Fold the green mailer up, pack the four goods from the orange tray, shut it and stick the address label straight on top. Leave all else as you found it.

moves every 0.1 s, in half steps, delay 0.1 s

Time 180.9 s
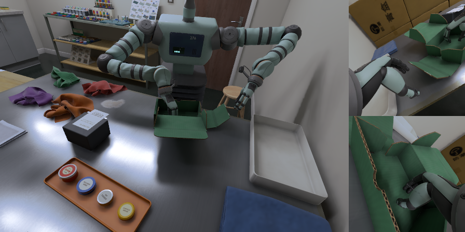C537 R502628416501600499546499411026t515520604i518559605m503559605e419583458 L578613424466594506534507594053t513494605i518430605m504427605e649545490

L465552497500522496500t500498500i500501500m500502500
L452508496492526493500t500492499i500506499m500504499
Rt502503501 L454484497487530490500t500504500i500498500m500501500e486508467
L464476496483532490500t500503500
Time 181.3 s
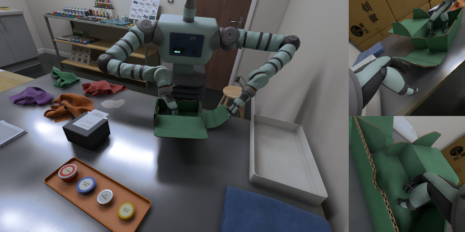C537 R502628416500600499546499411026t515520604i518559605m503559605e420583458 L572622424470595510549506587044t513488605i518433605m504430605e648553484

L472474493482532495500i500495500
Rt501502501i500501501 L476474493484534496500
L480474491484534496500
Rt500501501 L478476490482532499500
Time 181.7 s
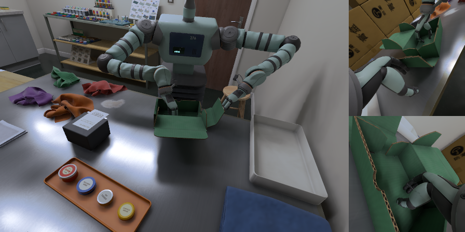C537 R502628416500600500546500411025t515521605i517559605m503559605e420583458 L565616423478597504572514568048t513491605i518430605m504430605e645552478

L476478489481532501500i500499500
Rt500501500 L475480488481532501500
Rt499500500 L473482487482534504500
L470484488483534506500
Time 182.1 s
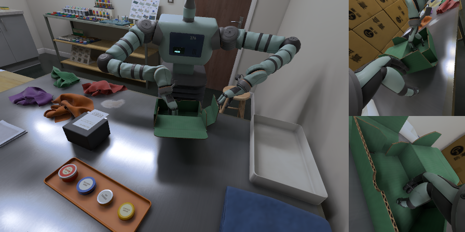C537 R502628416500600500546500411025t514521605i517559605m503559605e420583458 L559611420477597495586522545048t513491605i517430605m504430605e644555475

R499522502499500502500 L470486488484532507500
Rt499500500 L468488487486532508500
Rt498500500 L465488485482532511500i501499500
Ri501502500 L462490486481528513500
